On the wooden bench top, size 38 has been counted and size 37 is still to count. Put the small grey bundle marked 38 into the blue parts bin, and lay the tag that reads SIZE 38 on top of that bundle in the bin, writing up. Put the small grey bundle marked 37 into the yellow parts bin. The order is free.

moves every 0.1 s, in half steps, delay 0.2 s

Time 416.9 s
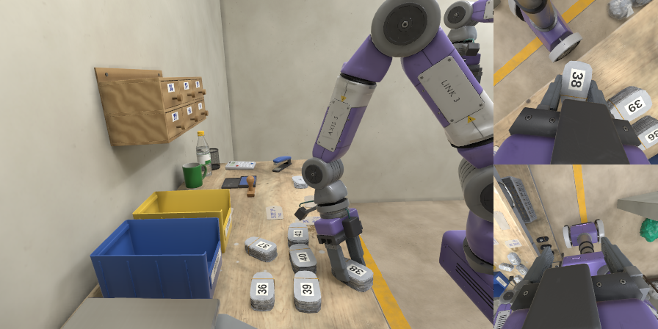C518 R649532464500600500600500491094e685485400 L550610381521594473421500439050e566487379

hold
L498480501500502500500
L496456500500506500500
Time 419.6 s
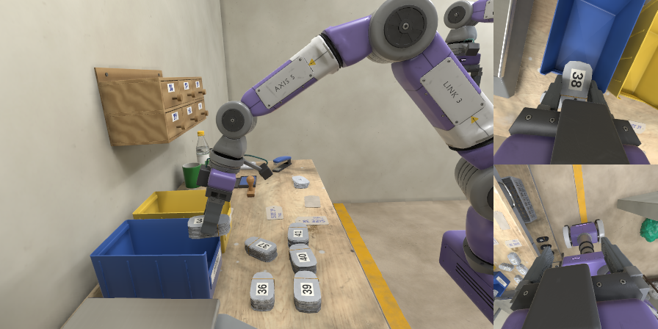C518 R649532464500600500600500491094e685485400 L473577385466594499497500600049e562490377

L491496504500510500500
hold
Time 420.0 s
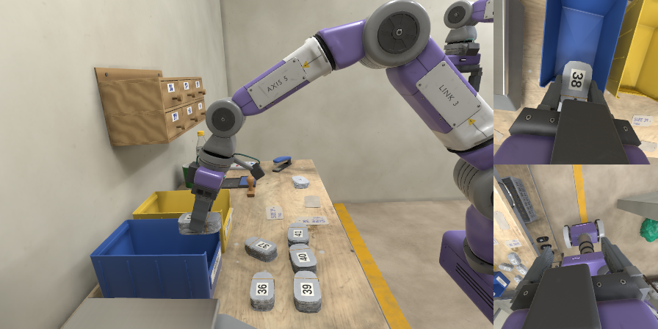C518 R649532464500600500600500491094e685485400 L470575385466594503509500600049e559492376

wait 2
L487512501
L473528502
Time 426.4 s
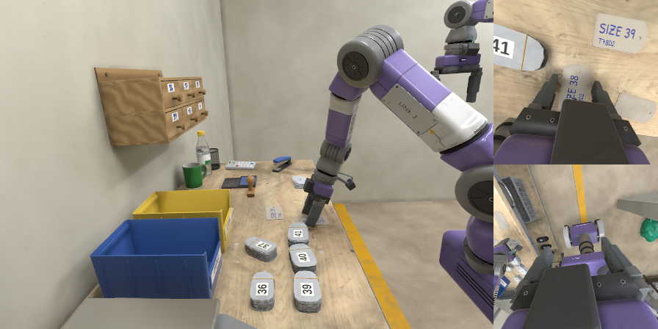C518 R649532464500600500600500491094e685485400 L540612448466594502506500600059e561498401

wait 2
L497482499
L494460496
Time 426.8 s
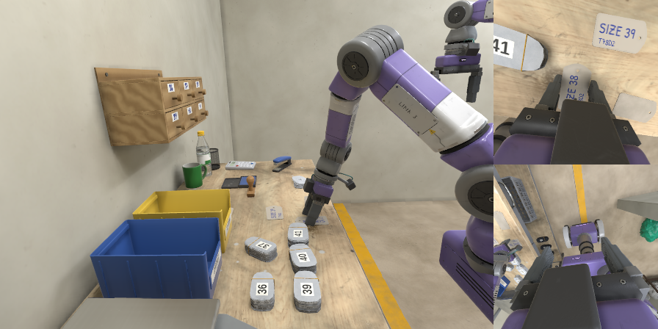C518 R649532464500600500600500491094e685485400 L540612448466594502507500600053e561498401

L483432483
L466414468
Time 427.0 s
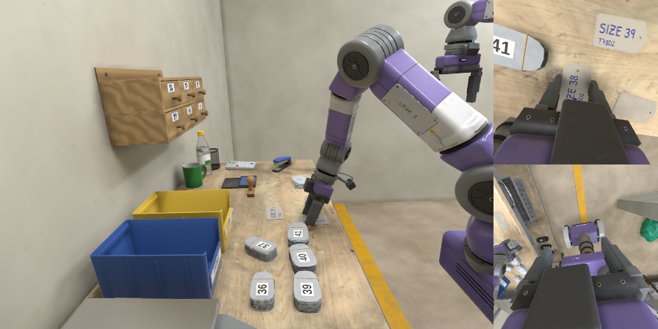C518 R649532464500600500600500491094e685485400 L539611448466594502507500600053e562497400

L446414450
L431426437
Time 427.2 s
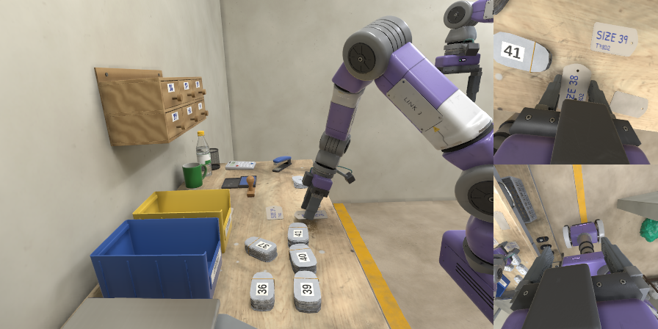C518 R649532465500600500600500492094e685485400 L538604447465594502507500600053e564493396

L419440428
L412452422500502500500
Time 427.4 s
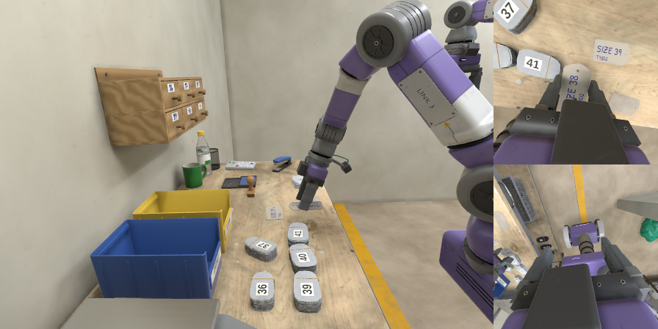C518 R649532464500600500600500491094e685485400 L532594442466594502507500600053e568488388

L411462419
L409466419
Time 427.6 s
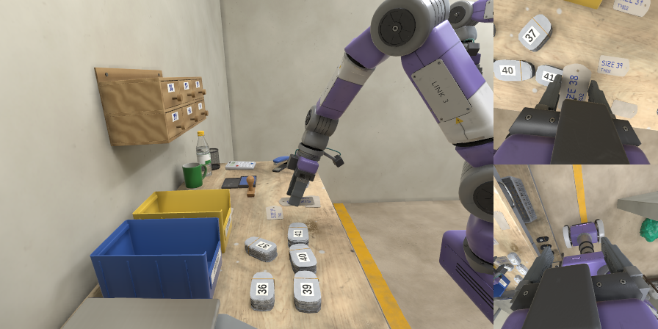C518 R649532464500600500600500491094e685485400 L524588434466594502506500600053e571485382

L408472417
L408478417498502501500
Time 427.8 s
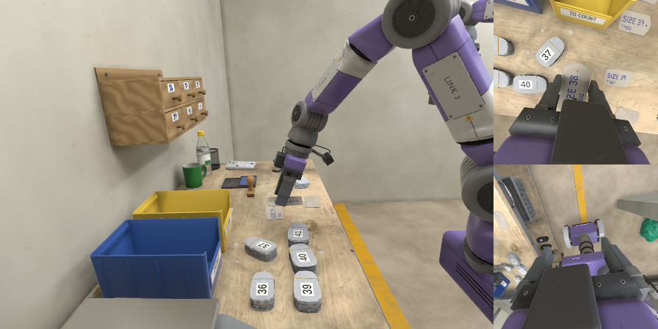C518 R649532464500600500600500491094e685485400 L514583426466594503507499600053e573483378

L408484416
L406486416
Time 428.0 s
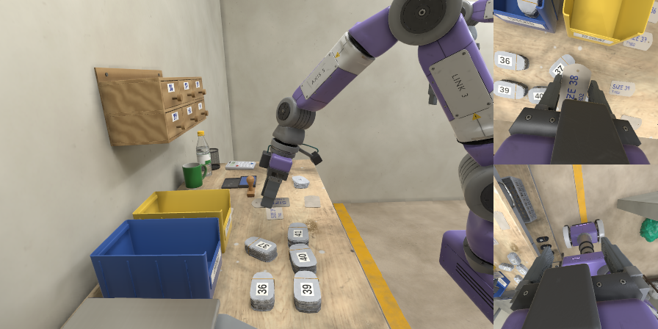C518 R649532464500600500600500491094e685485400 L505580417466594503507499600053e573483376

L408490417500502500500
L412496422
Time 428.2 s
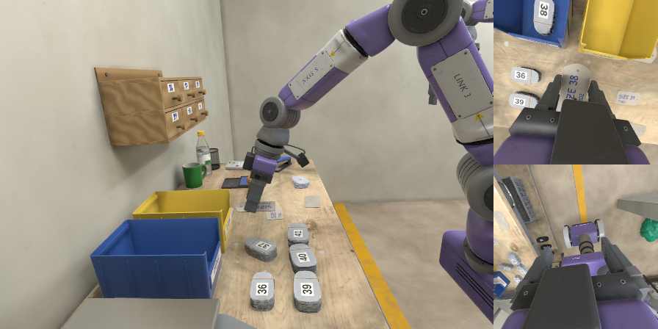C518 R649532464500600500600500491094e685485400 L495578408466594503508500600053e571484376

L424500431
L437502443
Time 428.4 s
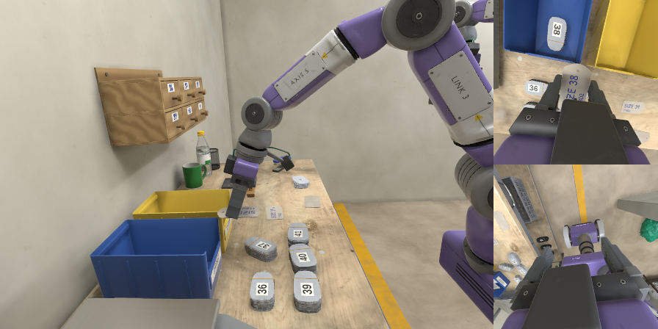C518 R649532464500600500600500491094e685485400 L485577399466594503508500600053e567486376

L457504461
L472504477
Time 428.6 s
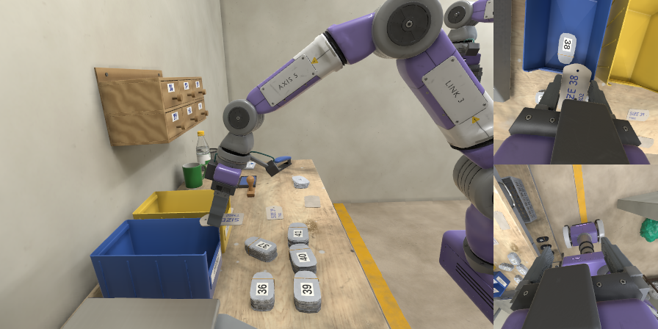C518 R649532464500600500600500491094e685485400 L476577391466594503508500600053e562489375

L487502488
hold
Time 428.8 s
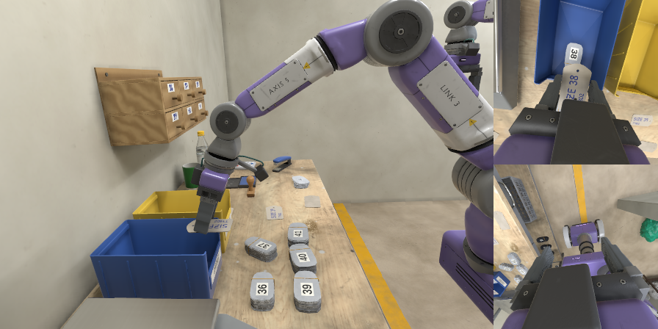C518 R649532464500600500600500491094e685485400 L471577387466594503508500600053e559492375

hold
hold
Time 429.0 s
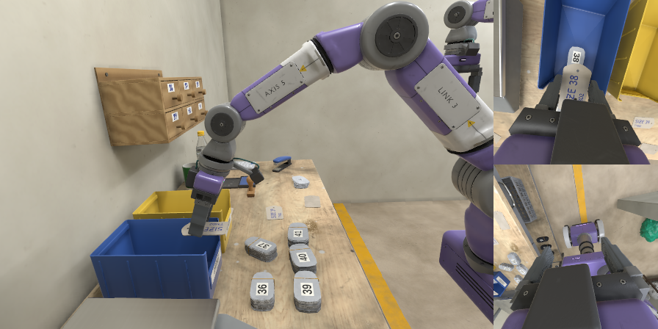C518 R649532464500600500600500491094e685485400 L469578385466594503508500600053e557493375

L488510502e487510494
L474522504
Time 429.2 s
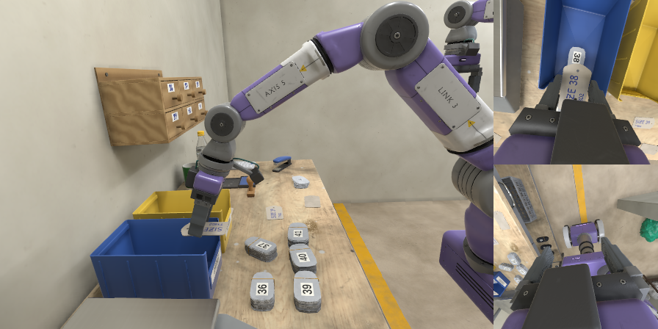C518 R649532464500600500600500492094e685485400 L469578385466594503508500600053e557493375

L456540504
L446554506
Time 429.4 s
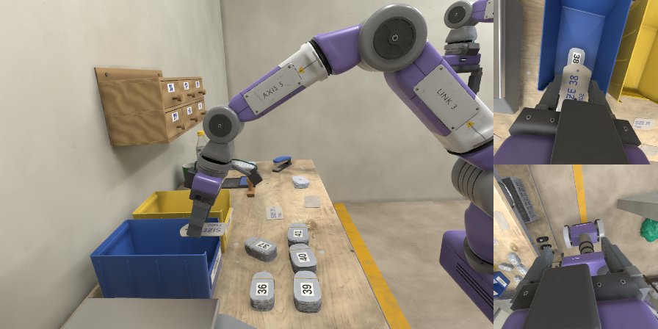C518 R649532464500600500600500491094e685485400 L468579385466594503508500600053e556493374

L451568506
L465574503
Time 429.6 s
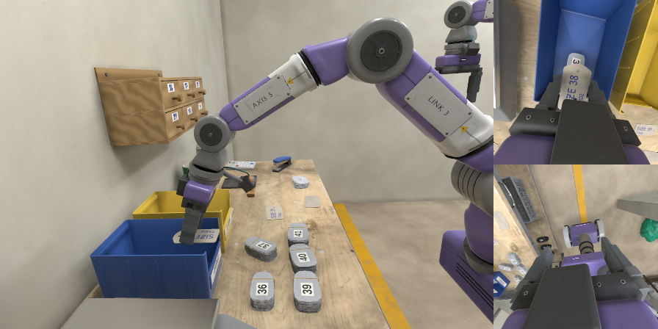C518 R649532464500600500600500491094e685485400 L463584386466594503508500600053e552497375

L482570503
L494558500
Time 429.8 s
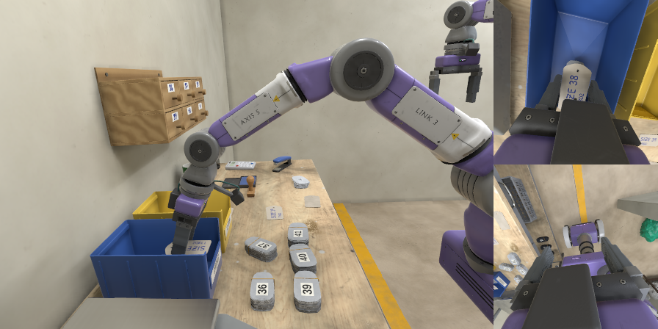C518 R649532464500600500600500491094e685485399 L458591386466594503508500600053e546504375

L500542500
L502528499500502500518
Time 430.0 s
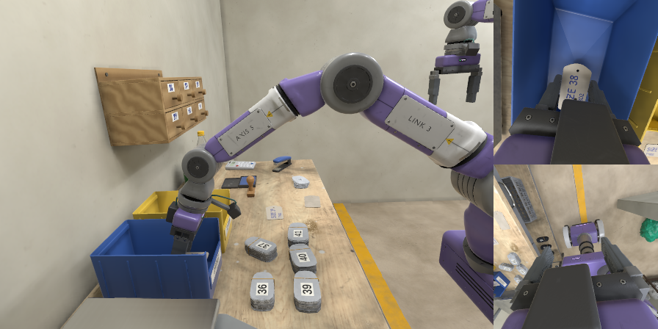C518 R649532464500600500600500491094e685485399 L456597387466594503508500600053e543508376

L500514500
L500504500500500500500
